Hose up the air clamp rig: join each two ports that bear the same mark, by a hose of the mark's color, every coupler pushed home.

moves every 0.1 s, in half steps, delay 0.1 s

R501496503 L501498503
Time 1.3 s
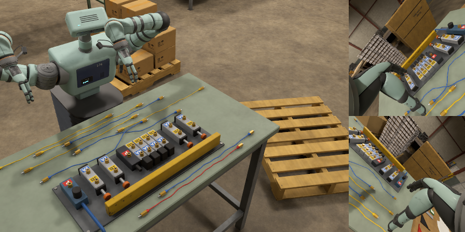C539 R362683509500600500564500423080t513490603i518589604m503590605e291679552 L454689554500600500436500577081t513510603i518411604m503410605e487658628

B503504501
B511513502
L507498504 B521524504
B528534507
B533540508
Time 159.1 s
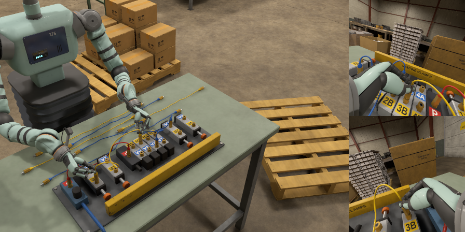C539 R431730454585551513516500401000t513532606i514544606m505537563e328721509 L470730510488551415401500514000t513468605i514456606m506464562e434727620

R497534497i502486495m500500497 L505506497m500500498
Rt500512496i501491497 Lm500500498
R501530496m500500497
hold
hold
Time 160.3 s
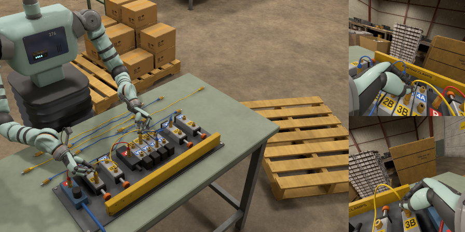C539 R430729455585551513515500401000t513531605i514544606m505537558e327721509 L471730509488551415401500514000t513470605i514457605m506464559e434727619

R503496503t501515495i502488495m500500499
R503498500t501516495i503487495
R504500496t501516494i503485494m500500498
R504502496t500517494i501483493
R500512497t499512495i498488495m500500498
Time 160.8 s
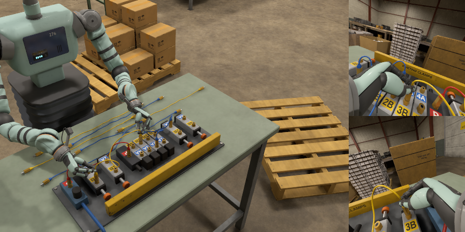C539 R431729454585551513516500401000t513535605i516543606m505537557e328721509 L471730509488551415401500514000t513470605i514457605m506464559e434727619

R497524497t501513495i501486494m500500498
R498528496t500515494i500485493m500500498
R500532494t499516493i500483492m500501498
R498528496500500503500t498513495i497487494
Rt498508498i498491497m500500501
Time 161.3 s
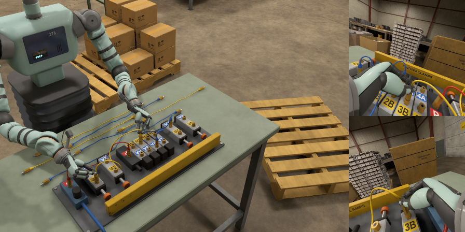C539 R431731453586550513516499401000t515535605i517543606m505537554e328720509 L471730510488551415401500514000t513470605i514457605m506464559e434727619

Rt498510497i499491496m500500502
Rt498509497m500499503 L502506494
Rt499510496
Rt500511496i501489496
R501524496t500512496i501488496
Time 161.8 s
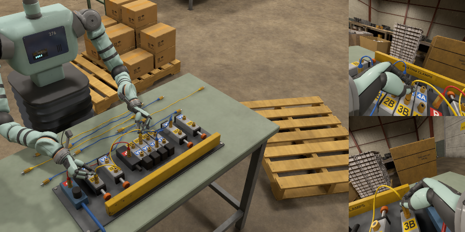C539 R431732454586550513516499401000t513534605i515543605m505537556e328721509 L471730510488551415401500514000t513470605i514457605m506464559e434727619

Rt501513495i502487495
Rt501515495i502486495m500501499 L502506491
L502508489
L502514491
Rt500518494i502485494m500500499 L502520494
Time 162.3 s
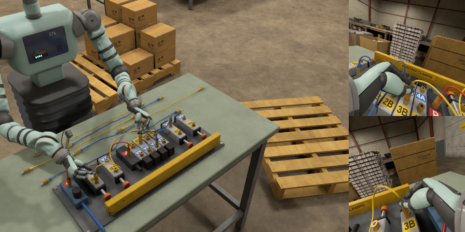C539 R431732453586550513516499401000t513534605i515542605m505537556e328721509 L471730509488551415401500514000t513470605i514458605m506464559e434727619

Rt501519493i503484493 L503526497
Rt501520493i503483492m500500499 L503530497
Rt501521492i503481491m500500499 L504530496
Rt501522491i503480490m500500499 L504534496
hold
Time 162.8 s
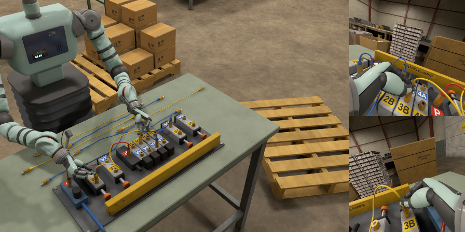C539 R431732454586550513516499401000t514535605i515543605m505537554e328721509 L471733510488550414401501514000t518470605i514457606m506464559e433727619

hold
L502522491
Rm500501499
R502518494t501520492i502481491 L501516493t493492498i501508498
R501508499501500501500t499508496i500493496m500500502 L500500497501500501500t492498499i500500499m500500501
R497498500500500500500t499491499i499510500m500500505e489502501 L499486501499500501500t491507500i499489500m500500503
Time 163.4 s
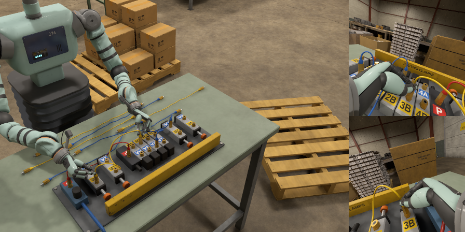C539 R431732454586550513516499401000t514535605i515543606m505538553e328721509 L471734511488550414401500514000t521471605i514455606m506464559e433728620

R494496500t499483499i498519500m500498507 L500486503t494511499i499482500m500500504
R489492501499500501500t499482499i498520500m500499507 L498486509501500499500t496512499i499482498
R482482503495498506500m500499504 L497478521507502495500t499508500i500490499
R470470500494496513500t500495500i499504500 L502464540514504491500t500503500e531488525
R454456497490494520500m500500501 L506448559522508487500e545478537
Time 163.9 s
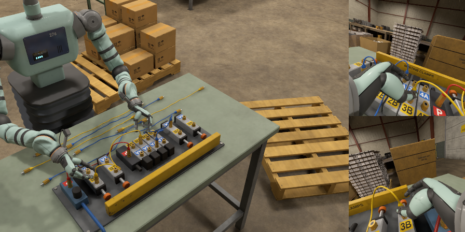C539 R428730453584553513517497401019t513517604i513562605m505536562e325721508 L471729514488553416401502515019t513483605i513439605m506464563e434728622

R440444495486494528500 L512438574530510487500e554470542
R430440497484492534500i500499500 L515440580538514488500e563458540
R434446505481492537500 L516454576543518490500
R452464524477490538500 L518476564548522497500
R470484540476488540500 L522496554547524501500
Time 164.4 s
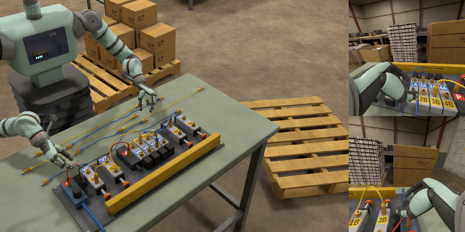C539 R411717453564577507525488404019t513517604i513562605m505536562e314716499 L475717534486579440404505529019t513483604i513439605m506464563e448719633

R480496549474490538500 L525506554545524500500
R485502553474490538500 L526510558542526492500
R485504556474488538500 L525512565533528478500
R484504555475488537500 L523512568523530467500
R482504554475490537500 L521514570519532463500
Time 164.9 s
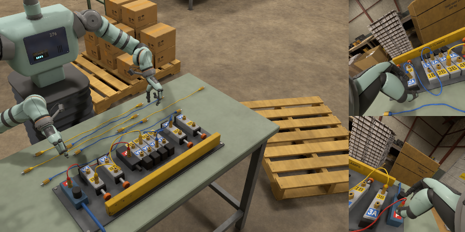C539 R405718466532594490542477412019t513517604i513562605m505536562e313714498 L482721551487597478415500552019t513483604i513439605m506464563e460706641

R480508549478492540500e523502504 L520516568518532462500
R480514544483494544500 L521516567518532462500
R478518540487496545500 L523518568518532462500
R477520535489498546500 L523518568518532462500
R475522534489498546500 L517520563519526463500
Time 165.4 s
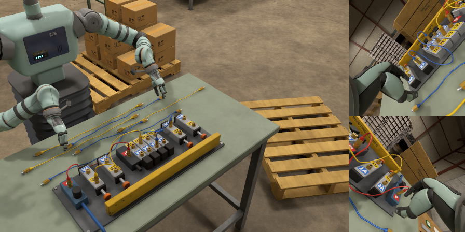C539 R398722478494596474556481419019t513517604i513562605m505536562e320716501 L490726571519598494438517577019t513483604i513439605m506464563e457700662

R474520536489498546500 L509524550528512466500
R474524536489498546500 L499528534535500470500
R480530535486498543500 L491530516539486473500
R487534536486496541500 L486528504540478476500
R495542539485494535500 L484524500535478478500
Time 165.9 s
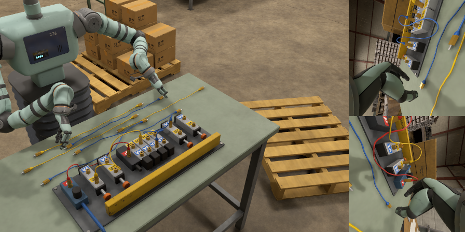C539 R391729488456581461563497422019t513517604i513562605m505536562e329723513 L492734582545586522444508583019t513483604i513439605m506464563e453700667

R501544538483494528500 L486522501530480481500
R503536532484494521500 L489516501525484484500
R501526523490494515500 L492510501518490489500
R501512511
hold
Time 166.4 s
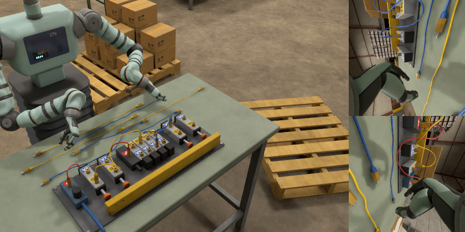C539 R392738496442564449567501426019t513517604i513562605m505536562e331726519 L490738583552571548434498575019t513483604i513439605m506464563e450712654

hold
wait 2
R496498499
L496496499
hold
hold
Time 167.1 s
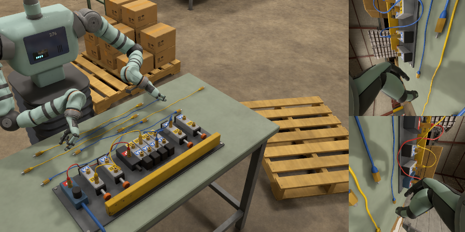C539 R392738496443564449567502426019t513517604i513562605m505536562e331726519 L490738583552571548434498575019t513483604i513439605m506464563e450713653

hold
R497498500 B500502500
B500509500
L499498501 B500520500
B500532500
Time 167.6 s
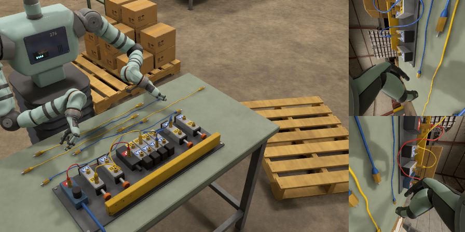C539 R393738497443565450567502426019t513517604i513562605m505536562e332726521 L491738584552571548434498575019t513483604i513439605m506464563e451713654

R508496509 B499543500
B499552500
B500558501
B500561501
B499563500
